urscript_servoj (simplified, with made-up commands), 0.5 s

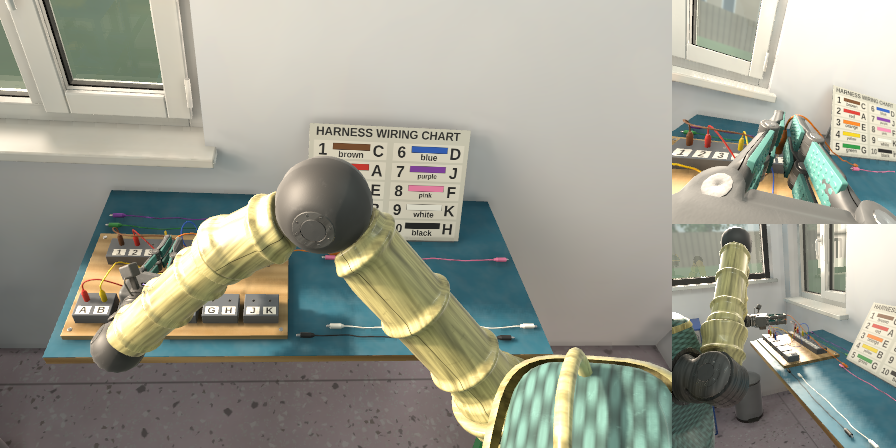R joints 138 -10 23 101 -97 -93 -35, 811 -150 178, 46 -89 -3, -89 -46 -2, 11. Torso joints 465. Base. Camera 204 245 931, 37 -62 -69, -81 -58 10
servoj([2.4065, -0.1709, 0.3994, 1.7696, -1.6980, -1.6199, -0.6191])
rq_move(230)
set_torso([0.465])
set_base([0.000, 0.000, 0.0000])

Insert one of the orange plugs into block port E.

servoj([2.3605, -0.2624, 0.4474, 1.7532, -1.6580, -1.6812, -0.5832])
rq_move(255)
set_base([0.000, 0.000, 0.0001])
